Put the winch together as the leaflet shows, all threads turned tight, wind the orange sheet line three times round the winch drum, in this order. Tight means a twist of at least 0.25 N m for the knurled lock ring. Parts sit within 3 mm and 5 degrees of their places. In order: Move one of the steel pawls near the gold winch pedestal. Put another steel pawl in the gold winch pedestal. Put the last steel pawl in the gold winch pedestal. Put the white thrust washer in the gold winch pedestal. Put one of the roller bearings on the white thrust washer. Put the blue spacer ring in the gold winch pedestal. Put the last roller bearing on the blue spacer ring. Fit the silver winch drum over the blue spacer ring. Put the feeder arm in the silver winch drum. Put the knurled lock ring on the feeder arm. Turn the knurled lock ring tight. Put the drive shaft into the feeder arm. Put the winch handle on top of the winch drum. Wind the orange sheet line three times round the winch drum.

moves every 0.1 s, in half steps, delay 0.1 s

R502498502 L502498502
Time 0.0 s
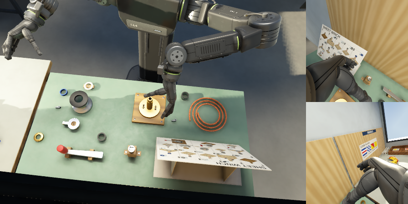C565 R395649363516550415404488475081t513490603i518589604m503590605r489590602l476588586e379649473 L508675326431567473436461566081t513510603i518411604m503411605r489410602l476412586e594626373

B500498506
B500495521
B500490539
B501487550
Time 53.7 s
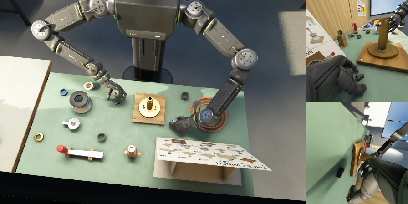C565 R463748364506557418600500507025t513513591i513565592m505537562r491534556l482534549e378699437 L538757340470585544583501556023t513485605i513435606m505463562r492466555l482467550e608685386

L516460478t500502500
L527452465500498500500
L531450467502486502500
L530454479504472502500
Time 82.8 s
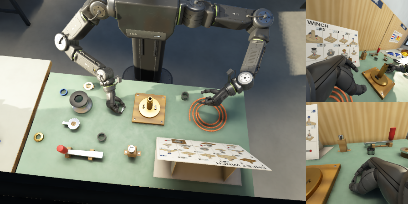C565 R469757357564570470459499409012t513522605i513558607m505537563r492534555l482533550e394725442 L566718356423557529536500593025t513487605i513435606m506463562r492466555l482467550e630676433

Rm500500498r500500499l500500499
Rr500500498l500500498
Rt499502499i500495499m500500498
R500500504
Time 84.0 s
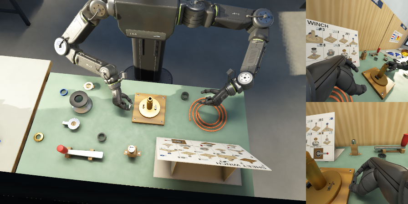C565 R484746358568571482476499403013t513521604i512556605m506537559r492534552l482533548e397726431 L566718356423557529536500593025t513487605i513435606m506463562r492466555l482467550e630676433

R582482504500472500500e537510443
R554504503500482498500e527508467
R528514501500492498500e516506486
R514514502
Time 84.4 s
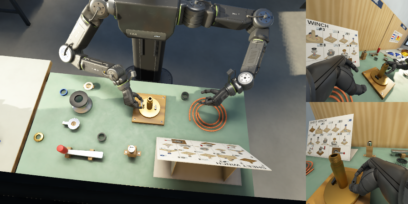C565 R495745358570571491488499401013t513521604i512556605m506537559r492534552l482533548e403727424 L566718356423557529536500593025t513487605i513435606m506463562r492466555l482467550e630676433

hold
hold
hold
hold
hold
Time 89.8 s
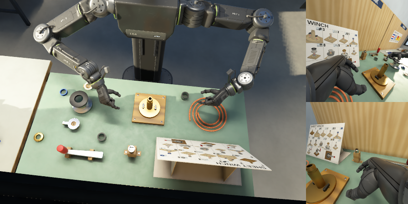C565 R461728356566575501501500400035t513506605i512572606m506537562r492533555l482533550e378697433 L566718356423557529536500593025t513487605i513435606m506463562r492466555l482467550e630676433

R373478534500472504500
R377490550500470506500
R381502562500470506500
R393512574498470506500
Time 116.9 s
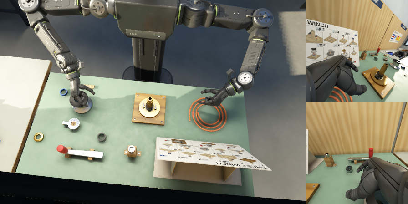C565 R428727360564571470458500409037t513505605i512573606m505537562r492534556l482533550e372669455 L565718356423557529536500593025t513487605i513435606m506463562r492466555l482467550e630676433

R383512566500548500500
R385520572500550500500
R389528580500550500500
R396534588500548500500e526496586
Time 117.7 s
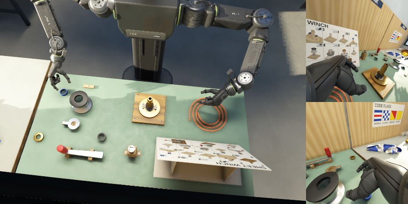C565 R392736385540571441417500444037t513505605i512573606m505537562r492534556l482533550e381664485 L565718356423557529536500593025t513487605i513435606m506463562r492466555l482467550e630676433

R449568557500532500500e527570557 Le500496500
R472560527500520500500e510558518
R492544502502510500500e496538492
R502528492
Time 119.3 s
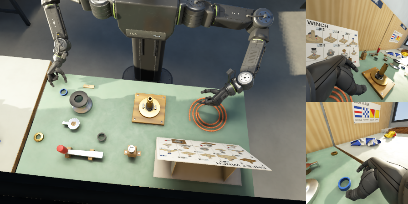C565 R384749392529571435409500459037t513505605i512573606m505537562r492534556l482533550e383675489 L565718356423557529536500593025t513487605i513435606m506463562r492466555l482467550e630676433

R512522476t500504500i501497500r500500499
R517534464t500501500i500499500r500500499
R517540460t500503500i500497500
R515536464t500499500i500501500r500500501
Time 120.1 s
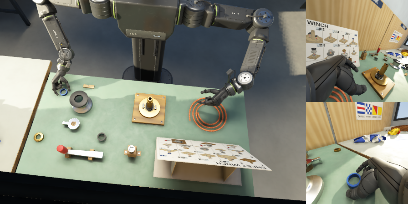C565 R387757383529571435409500460035t513507605i513572606m505537562r492534556l482533550e377680475 L565718356423557529536500593025t513487605i513435606m506463562r492466555l482467550e630676433

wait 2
Rt500502500i500498500
Rt500508500i500493500
Rt500511500i500489500
Rt499511500i499489500
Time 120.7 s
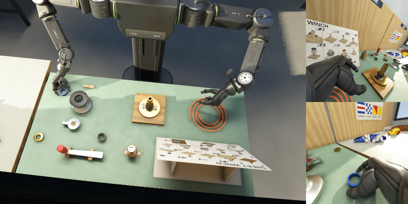C565 R388757383529571435409500459027t514512605i513567606m505537562r492534556l482533550e377680475 L565718356423557529536500593025t513487605i513435606m506463562r492466555l482467550e630676433

Rt499510500i500489500
Rt499500499i500497499
Rt500503499i501493498m500500498r500500498l500500499
Rt500504499m500500497l501500498
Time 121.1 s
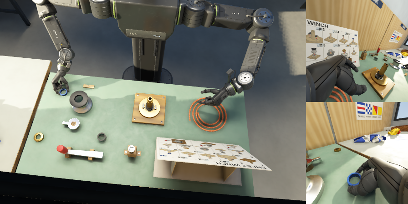C565 R388757383529571435409500459023t513515605i513563605m505537562r492534555l482533550e377680475 L565718356423557529536500593025t513487605i513435606m506463562r492466555l482467550e630676433

Rt500506499r500500497
Rt500505500i500495500m500500497l501500498
Rr500500498
Rm500500498r500501498
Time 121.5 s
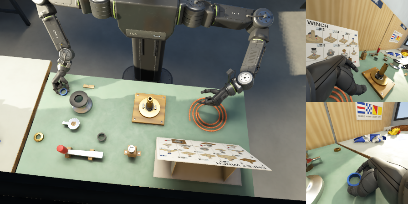C565 R388757383529571435409500459022t513514605i513562605m505537558r492533553l483533547e377680475 L565718356423557529536500593025t513487605i513435606m506463562r492466555l482467550e630676433

Rt500506499l500501499
hold
R500498500
R500490500
R502474500
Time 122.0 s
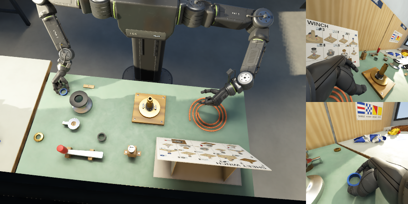C565 R388757383529571435409500459022t513515605i513563606m505537557r492534551l482534546e377680475 L565718356423557529536500593025t513487605i513435606m506463562r492466555l482467550e630676433

R510450492500496500500
R522426482498492500500
R539406467498486500500
R553394455498480500500
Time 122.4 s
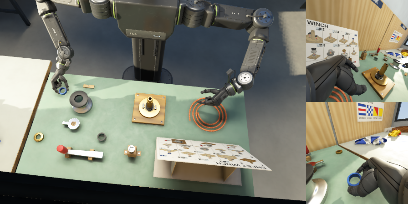C565 R390749381530571436410500457022t513515605i512563606m505537557r492534551l482534546e378677478 L565718356423557529536500593025t513487605i513435606m506463562r492466555l482467550e630676433

R563390447500476500500
R567388443500474500500
R569388443500474500500i501494499
R571388443498474500500t500506499i501493499m500500499r500500499
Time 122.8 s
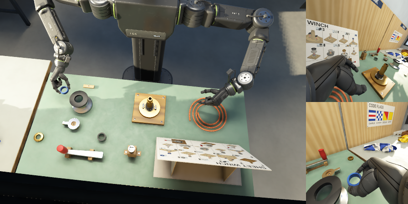C565 R400731372538571441416500446022t513515605i512563606m505537557r492534551l482534546e376673475 L565718356423557529536500593025t513487605i513435606m506463562r492466555l482467550e630676433

R577394445498472500500t500507499l500500499
R585402444498468500500r500501499
R597416446500464500500r500501499
R609430450500462498500
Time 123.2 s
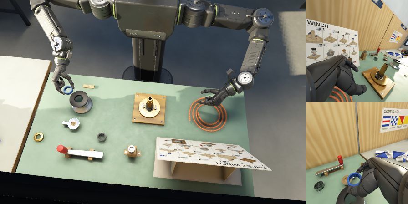C565 R413714363547571447426500433022t513515604i513562606m506537557r492535550l482534545e374672465 L565718356423557529536500593025t513487605i513435606m506463562r492466555l482467550e630676433

R621450454500458498500
R629464460498456498500
R633480463498456500500
R635490467498456500500
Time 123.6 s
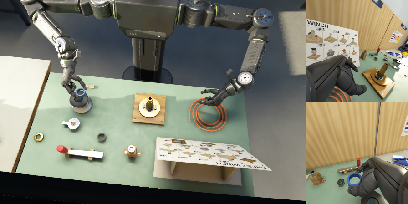C565 R433706355558571460443500418022t513515604i513562606m506537556r492535550l482534545e372673448 L565718356423557529536500593025t513487605i513435606m506463562r492466555l482467550e630676433

R637498471500454500500e516506376
R640502475500454500500e524500376
R640506481500454500500
R640512489498456500500
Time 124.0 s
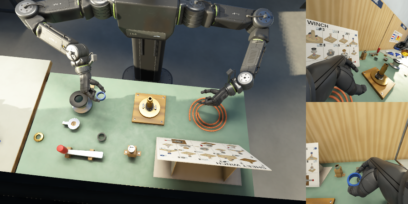C565 R456706351566571476466500406022t513515604i513562606m506537556r492535550l482534545e376674427 L565718356423557529536500593025t513487605i513435606m506463562r492466555l482467550e630676433

R640518499498458498500
R638526509498458498500
R636532521500458498500e560518401
R633538530500460500500
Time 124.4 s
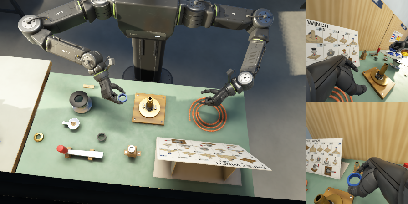C565 R479709351570571493490500401022t513515604i513562606m506537556r492535550l482534545e384677409 L566718356423557529536500593025t513487605i513435606m506463562r492466555l482467550e630676433

R627542534500462500500
R615546532500466500500
R582546524500476498500
R548544517
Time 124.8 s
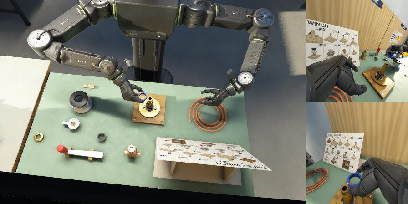C565 R500716356570571508511500401022t513515604i513562606m506537556r492535550l482534545e395681396 L566718356423557529536500593025t513487605i513435606m506463562r492466555l482467550e630676433

R520534510500494498500
R506524506t501505500
Ri500495499
hold
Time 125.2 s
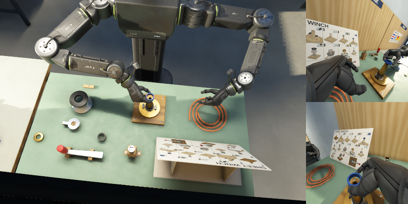C565 R504721357570571511515500401022t513515605i513562606m506537556r492535550l482534545e397685395 L566718356423557529536500593025t513487605i513435606m506463562r492466555l482467550e630676433

Rr500500501
Rt500506499l500500501
hold
hold
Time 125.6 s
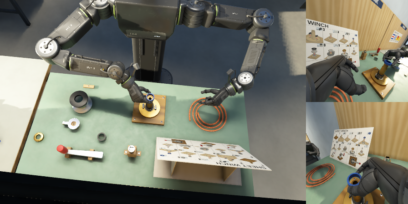C565 R504722357570571511515500401022t513515605i512563605m506537556r492535551l482534546e397685395 L566718356423557529536500593025t513487605i513435606m506463562r492466555l482467550e630676433

hold
hold
R496498502
hold
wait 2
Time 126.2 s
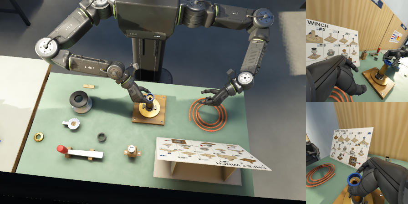C565 R504721357570571511515500401022t513515605i512563605m506537556r492535551l482534546e397685395 L566718356423557529536500593025t513487605i513435606m506463562r492466555l482467550e630676433

hold
R500502504502500502500
R500506504504500504500e506488492
R500512504
R500516502
R498520502502500500500
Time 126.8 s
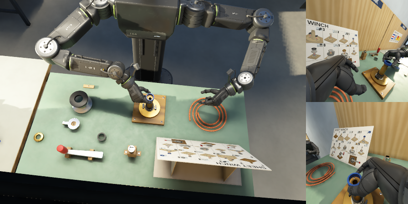C565 R504723358569571512515502401022t513515605i512563605m506537556r492535551l482534546e398685395 L566718356423557529536500593025t513487605i513435606m506463562r492466555l482467550e630676433

R498526502
R498536502
R498546502
R498552502
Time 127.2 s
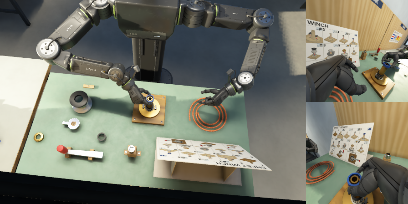C565 R504728358569571513515503401022t513515605i512563605m506537556r492535551l482534546e398688395 L566718356423557529536500593025t513487605i513435606m506463562r492466555l482467550e630676433

R498554502
R498554502
R498552502e504530506
R498544502
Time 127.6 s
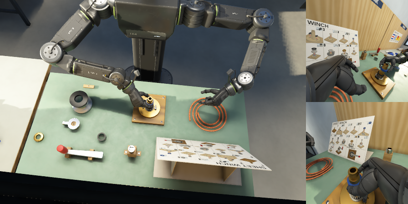C565 R504737358569571513516503401022t513515605i512563605m506537556r492535551l482534546e399694396 L566718356423557529536500593025t513487605i513435606m506463562r492466555l482467550e630676433

R498532502
R498518502
hold
Rt499505499i501494499m500500501
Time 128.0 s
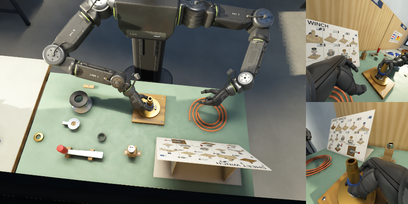C565 R504742358569571513515503401022t513515605i512563605m506537556r492535551l482534546e399697397 L566718356423557529536500593025t513487605i513435606m506463562r492466555l482467550e630676433

hold
hold
Rt500503500i500497500
Rt501500500i499500500m500500499
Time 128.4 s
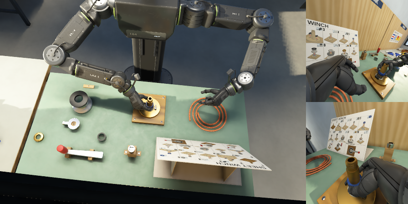C565 R504742358569571513515503401022t512515604i513563605m505537557r492535551l482534546e399697397 L566718356423557529536500593025t513487605i513435606m506463562r492466555l482467550e630676433

Rt501499500i500501500
Rt500498500i500502500
Rt500498500i500502500
Rt500497500i500503500
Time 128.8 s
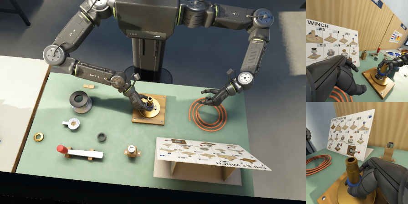C565 R504742358569571513515503401025t513513604i512565605m506537556r492535551l482534546e399697397 L566718356423557529536500593025t513487605i513435606m506463562r492466555l482467550e630676433

Rt500492500i500508500m500500502r500500501l500500501
Rt500493500m500500504r500499503
Rm500500505r500498503l500500501
Rr500499503l500500501
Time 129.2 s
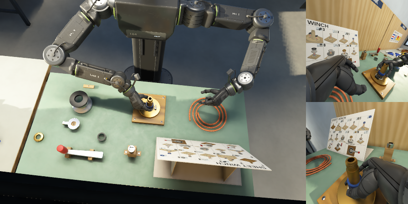C565 R504742358569571513515503401035t513506605i512572606m506536559r492535553l482534547e399697397 L566718356423557529536500593025t513487605i513435606m506463562r492466555l482467550e630676433

Rl500500501
Rm500500501l501499503
R494494500r500500501
R486486500
R472474499
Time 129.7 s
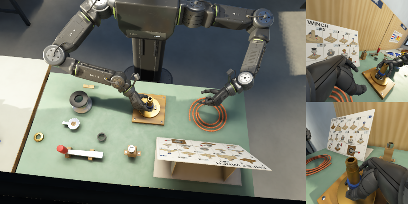C565 R504742357569571513515503401037t513505604i512573605m505536562r492534555l482533550e399696397 L566718356423557529536500593025t513487605i513435606m506463562r492466555l482467550e630676433

R456462495
R440458491500508498500
R428464485500518498500
R424480481498530496500e457494549
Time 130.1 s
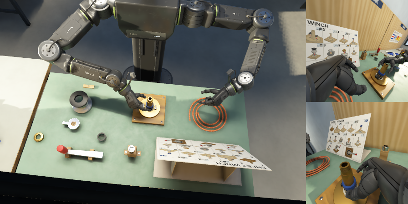C565 R497736356569571511513503401037t513505604i512573605m505536562r492534556l482533550e393691401 L566718356423557529536500593025t513487605i513435606m506463562r492466555l482467550e630676433

R424494479498538494500
R428502477498544494500
R428506477498546494500
R430508477498548494500
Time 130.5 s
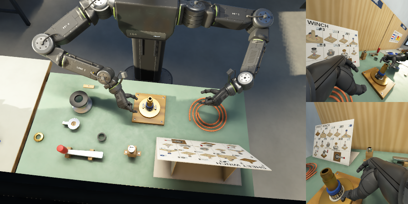C565 R485735352572569496492502400037t513505604i512573605m505536562r492534556l482533550e387693410 L566718356423557529536500593025t513487605i513435606m506463562r492466555l482467550e630676433

R430510477496548492500
R430510477496548494500
R430510477496548494500e491518530
R430508475496548494500e494514524
